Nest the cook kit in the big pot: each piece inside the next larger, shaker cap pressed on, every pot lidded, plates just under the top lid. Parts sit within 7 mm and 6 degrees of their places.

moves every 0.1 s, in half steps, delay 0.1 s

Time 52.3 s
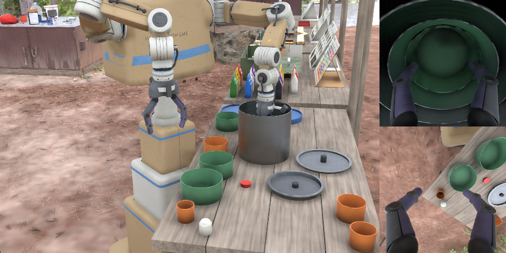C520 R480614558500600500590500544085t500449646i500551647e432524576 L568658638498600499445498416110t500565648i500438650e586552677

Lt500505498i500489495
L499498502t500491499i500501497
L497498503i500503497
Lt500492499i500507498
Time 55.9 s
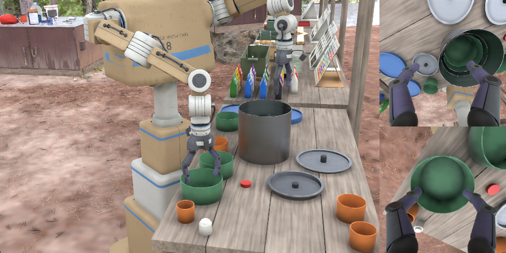C520 R506660563500600500590500544085t500448646i500551647e463561586 L586614651500600500444500417098t500558646i500443647e595523701

R494502502500502500500t500488500
Rt500489499i500511499
R497498503500500500500t500486498i500513498
R497494503t500484497i500515497
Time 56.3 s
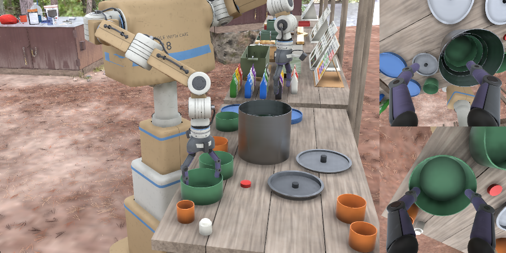C520 R506661563500600500590500543094t500444648i500555649e464563587 L586614651500600500444500417098t500558646i500443647e595523701

R494486502t500483496i500518496
R494466502t500483495i500521495
R495442503t500482495i500524494
R495420503t500480494i500527493
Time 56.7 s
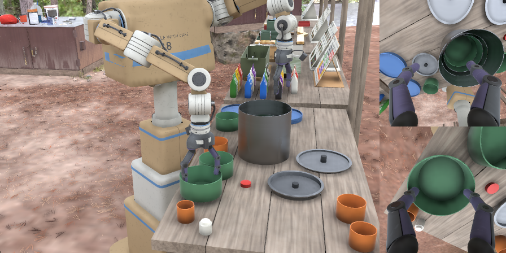C520 R506655563500600500590500544094t500441648i500552649e462558585 L586614651499600500444500417098t500558646i500443647e595523701

R494400502i500530491
R484396496t500479493i500532490
R470394489i500535489
R451404480t500478492i500537487e454430483
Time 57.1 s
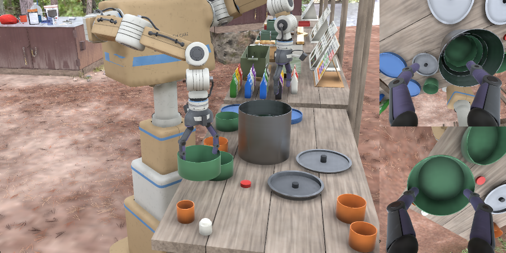C520 R503634562500600500590500544095t500441648i500552650e455544581 L586614651499600500444500417098t500558646i500443647e595523701

R434416472t500477492i500539486e443438482
R425424468t500476492i500540484
R423428467t500475492i500542483
R425432468i500544481e446450498
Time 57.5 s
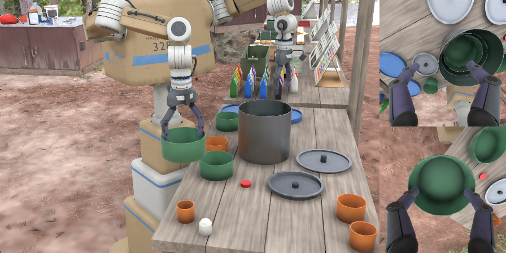C520 R489617555500600500590500544095t500442647i500554650e441531577 L586614651499600500444500417098t500558646i500443647e595523701

R432438471t500474491i500546480e455452504
R446450477t500473491i500548478
R463464485i500549477
R479480493t500471490i500550475
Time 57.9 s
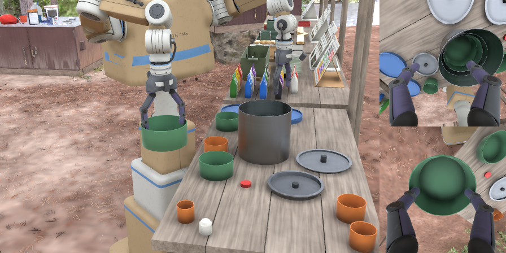C520 R478606550500600500590500543095t500444647i500555649e432523577 L586614651500600500444500417098t500558646i500443647e595523701

R494492500
Rt500470490i500550475
Rt500468489i500549475
Rt500467489
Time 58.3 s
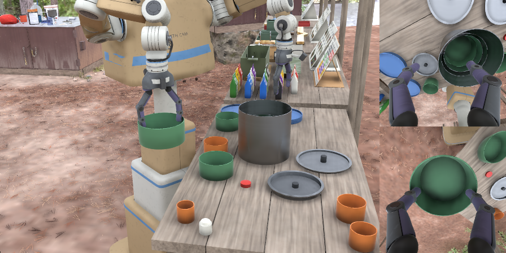C520 R477606549500600500590500543095t500446647i500557649e431523577 L586614651500600500444500417098t500558646i500443647e595523701

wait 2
Rt500466489
hold
Rt500465488
R497496505
hold
B500500502
R499498502t500464487 B498501508
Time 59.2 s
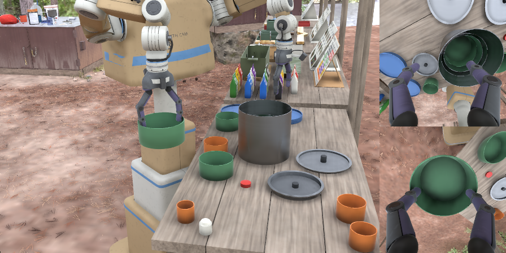C520 R477606549500600500590500543095t500446647i500558649e431523577 L586614651500600500444500417098t500558646i500443647e595523701

B496502518
B494503529
B492504539
B489505546
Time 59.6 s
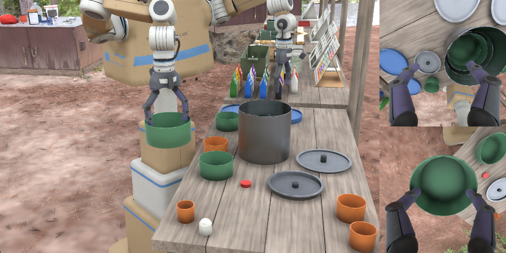C520 R486606552500600501587500549095t500446646i500557649e440523577 L588614661500600500450500413098t500558646i500443647e593523714

B488506554
B486506562
B485507569
Rt500464487 B484507572
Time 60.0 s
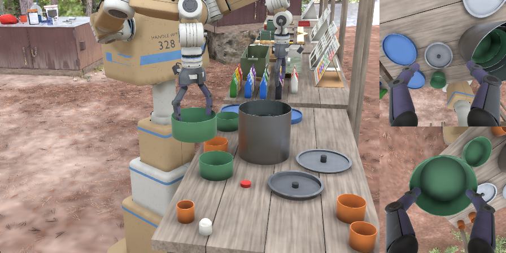C520 R504606560500600500579500561095t500446646i500557649e454523578 L589614683500600500463500407098t500558646i500443647e588523734

B483508578
B482508580
Rt500463487 B482508581
B482508582
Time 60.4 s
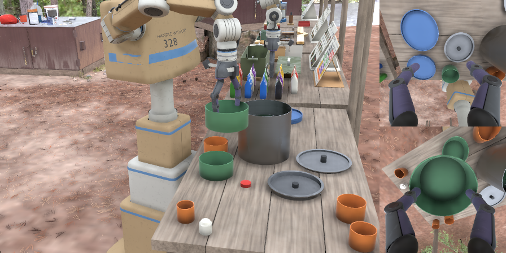C520 R534606582499600500561500579095t500446646i500557649e483523587 L585614722499600500488500401098t500558646i500443647e567523774

B482508580
B482508579
Rt500464488 B483507577
B484507571
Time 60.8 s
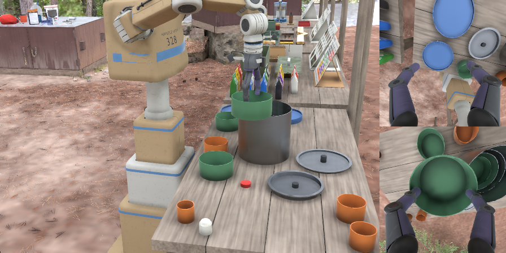C520 R555606608499600500540500592095t500446646i500557649e505523601 L572614756499600500512500401098t500558646i500443647e542523802

B486506563
B487506557
B489505551
B491504541
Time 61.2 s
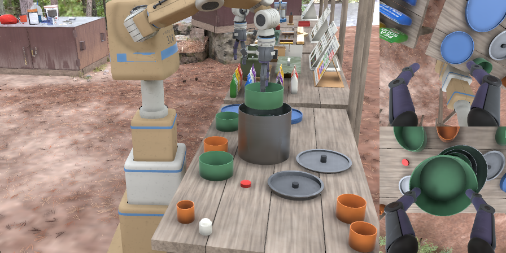C520 R566606628499600500524500597095t500446646i500557649e516523611 L558614777500600500528500404098t500558646i500443647e525523816

B493503532
Rt500465488 B495503523
B498502513
hold
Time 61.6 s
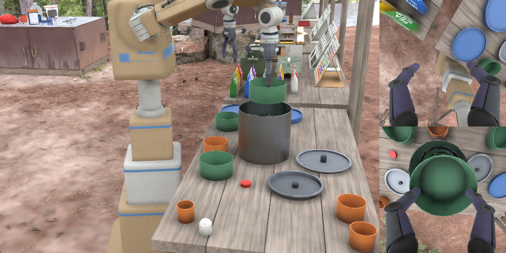C520 R571606642499600500514500599095t500446646i500557649e523523620 L547614789500600500538500408098t500558646i500443647e510523824

hold
hold
Rt500465489
hold
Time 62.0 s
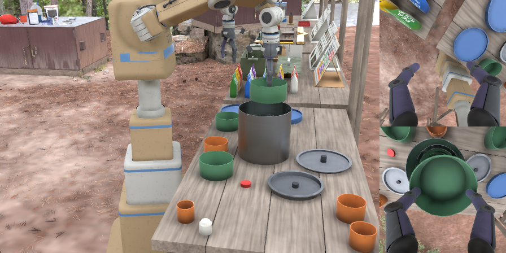C520 R572606642499600500513500599095t500446646i500557649e523523620 L547614790499600500539500408098t500558646i500443647e510523824

hold
hold
hold
Rt500466489
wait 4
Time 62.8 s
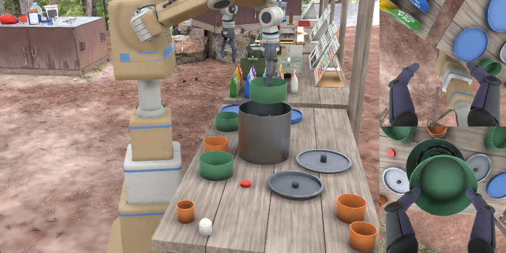C520 R572606642500600500514500599095t500446646i500557649e523523620 L547614789500600500539500408098t500558646i500443647e510523824

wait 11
Rt500467489
Rt500467490
R490504492496500501500
R483516482492500500500
R482536478490500501500
R483556484490500501500
R489574490492500502500
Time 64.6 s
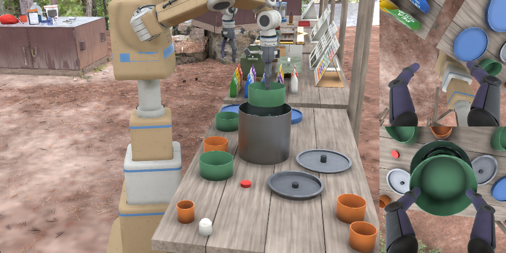C520 R569612639499600494514506599095t500446646i500557648e524527618 L547614789500600500539500408098t500558646i500443647e510523824

R495584497
R496584501
R496580501
R496564501
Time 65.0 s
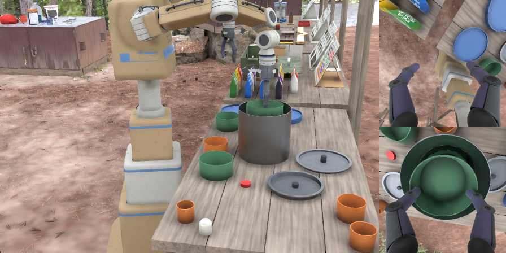C520 R568628638498600492513509599095t500446646i500557648e527535619 L547614790500600500539500408098t500558646i500443647e510523824

R498550499
R499536502
R498534509
R498536507503500497500
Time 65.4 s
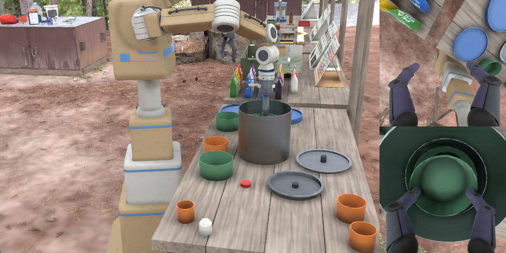C520 R568641638498600492513508599095t500446646i500557648e529544621 L547614789500600500539500408098t500558646i500443647e510523824

R497542497510500497500
R495546491512500499500
R495546489512500497500t500469492i500541481
R496538493508500498500t500499499i500504496
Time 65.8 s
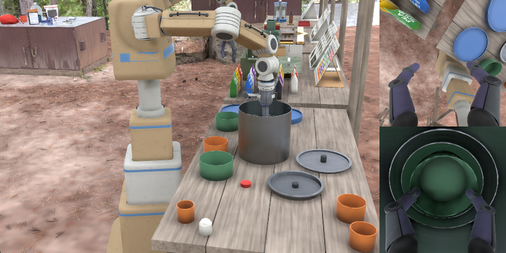C520 R568651638499600498513502599095t500446646i500557648e528551617 L547614789500600500539500408098t500558646i500443647e510523824

R495526497t500503500i500496498
R497514503t500503500i500492499
Rt500503500i500494500
Rt500502500i500494500
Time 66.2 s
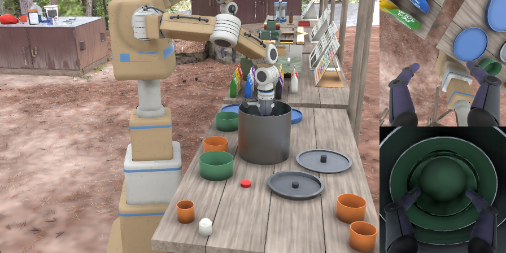C520 R568657638499600501513500599090t500447646i500554646e528554617 L547614789500600500539500408098t500558646i500443647e510523824

Ri500496500
Rt500503500i500490500
Rt500515500i500474498
Rt500503500i500494500
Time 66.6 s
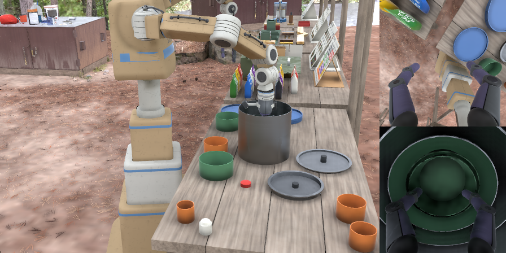C520 R568657638499600500513500599077t500450646i500545646e528554617 L547614789500600500539500408098t500558646i500443647e510523824

R498496501t500499500i500507500
hold
hold
Ri500504500
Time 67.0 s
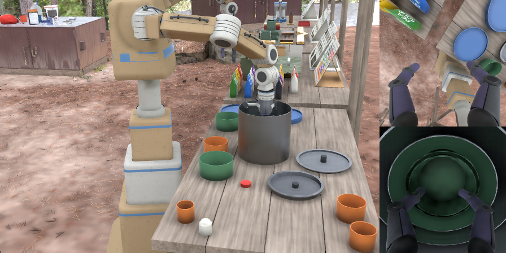C520 R568657638499600500513500599074t500453646i500544647e528554617 L547614789500600500539500408098t500558646i500443647e510523824

hold
R498496501t500496500i500504500
R498490501i500504500
R498480501
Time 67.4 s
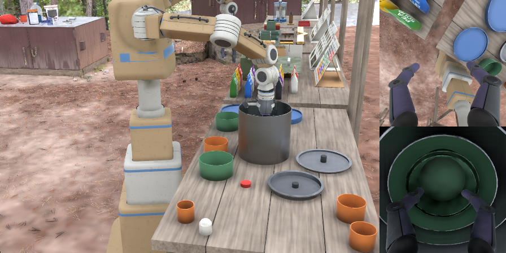C520 R568657638499600500513500599081t500450646i500549647e528554617 L547614789500600500539500408098t500558646i500443647e510523824

R496462499
R496440499t500494500i500506500
R498416501t500482500i500518500
R498398499t500478500i500522500
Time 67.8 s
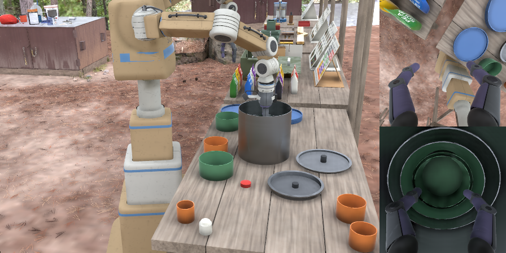C520 R568647638500600501513500599091t500445646i500553647e528549615 L547614789500600500539500408098t500558646i500443647e510523824

R494392500t500485500
R488396495
R477412485t500498500
R459436472
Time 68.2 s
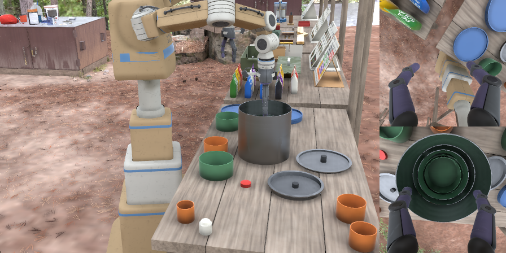C520 R566624636500600501514499599126t500426647i500574646e522535610 L547614790499600500539500408098t500558646i500443647e510523824

R438462455t500500499e456476445
R422482440500500500500e441490429
R414494436e435502426
R410498433
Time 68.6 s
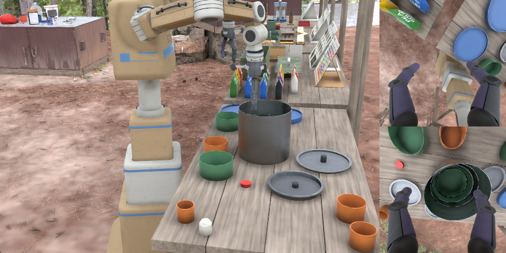C520 R554619626501600501513499599126t500426646i500574647e514532599 L547614789499600500539500408098t500558646i500443647e510523824

R412498435
R412502435
R417516439
R428534447
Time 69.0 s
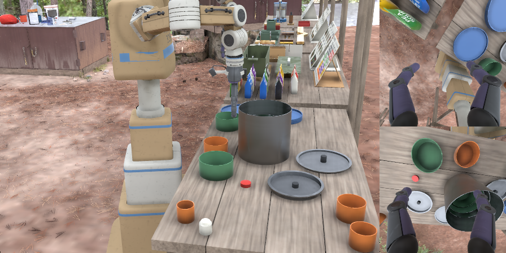C520 R535619612501600501513499599126t500426646i500574647e496536583 L547614789500600500539500408098t500558646i500443647e510523824

R441560458
R457580470498500501500
R467586478
R472584481
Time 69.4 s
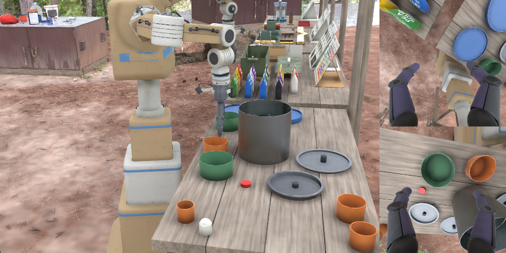C520 R523637603500600501513499599126t500426646i500574647e482547576 L547614789500600500539500408098t500558646i500443647e510523824

R477566485e495526497
R483546490e498520499
R491520496e499512502
Re502504501
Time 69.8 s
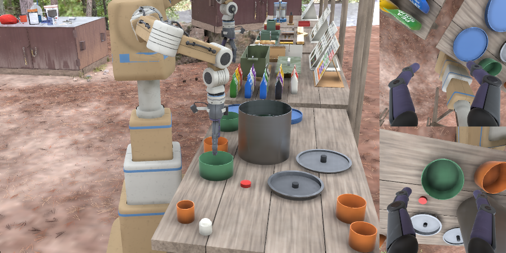C520 R520648600499600500513500599126t500426646i500574647e481551575 L547614789500600500539500408098t500558646i500443647e510524824

hold
R499496502
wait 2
R499496502
R499496504
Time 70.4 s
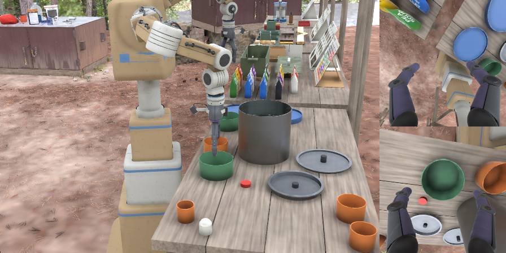C520 R520648600500600500513500599126t500426646i500574647e480552575 L547614789500600500539500408098t500558646i500443647e510523824

hold
hold
R496500501
R496518501
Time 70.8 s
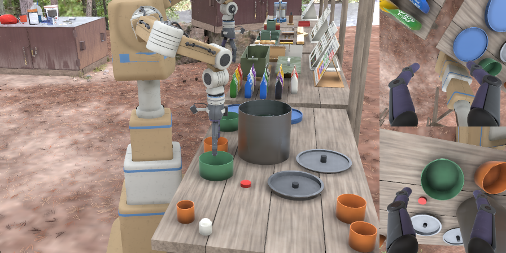C520 R520648601500600500513500599126t500426646i500574647e481552575 L547614789500600500539500408098t500558646i500443647e510523824

R496536501e514512507
R497544503e519516507
R497542503t500505500i500495500e519514507
R496534501t500506500e517516508
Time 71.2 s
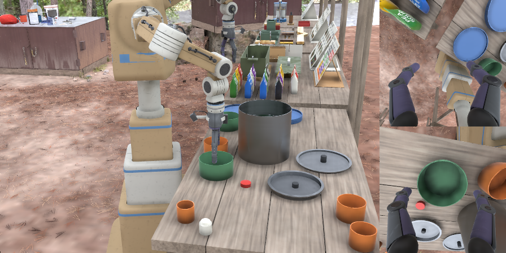C520 R520656601499600500513500599126t500426646i500573647e483554576 L547614789500600500539500408098t500558646i500443647e510524824

R499526502t500506500i500495500
R499512502499502498500t500504500i500496500
Rt500502501i500495500
Rt500504502i500491502
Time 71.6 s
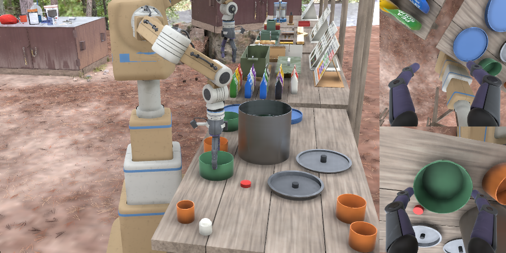C520 R520661601500600500514500599118t500433646i500568646e485556577 L547614789500600500539500408098t500558646i500443647e510523824

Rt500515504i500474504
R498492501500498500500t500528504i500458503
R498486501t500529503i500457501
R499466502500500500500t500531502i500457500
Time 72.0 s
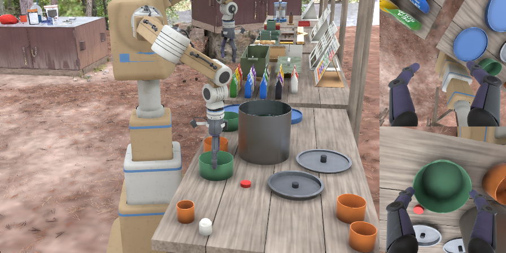C520 R520660601500600500513500599114t500433647i500564647e485556577 L547614789500600500539500408098t500558646i500443647e510523824

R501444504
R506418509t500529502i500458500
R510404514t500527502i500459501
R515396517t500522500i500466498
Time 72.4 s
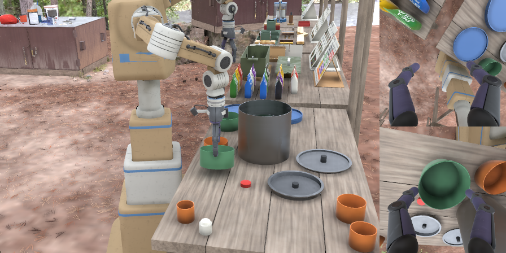C520 R521644602501600500514500599059t500457649i500533649e481552575 L547614789500600500539500408098t500558646i500443647e510523824

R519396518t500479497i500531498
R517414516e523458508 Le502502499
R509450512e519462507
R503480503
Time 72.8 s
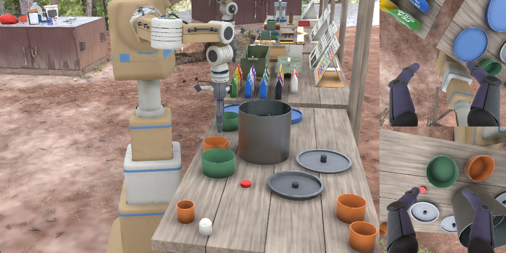C520 R525628605501600500514500599104t500438647i500559648e483546576 L547614789500600500539500408098t500558646i500443647e510524824

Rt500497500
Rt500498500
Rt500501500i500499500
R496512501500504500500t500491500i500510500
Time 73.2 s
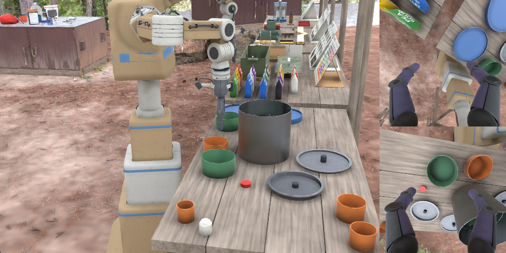C520 R525628605500600500514500599111t500436646i500563647e483545576 L547614789500600500539500408098t500558646i500443647e510524824

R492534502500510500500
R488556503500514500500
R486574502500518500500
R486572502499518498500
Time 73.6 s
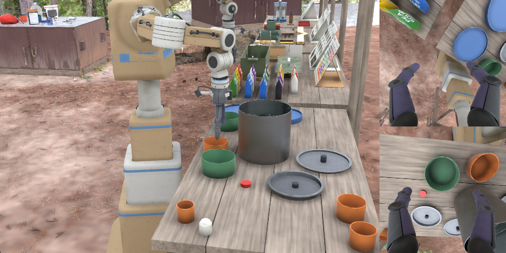C520 R524637605499600500521500598126t500426646i500573647e484547576 L547614789500600500539500408098t500558646i500443647e510524824

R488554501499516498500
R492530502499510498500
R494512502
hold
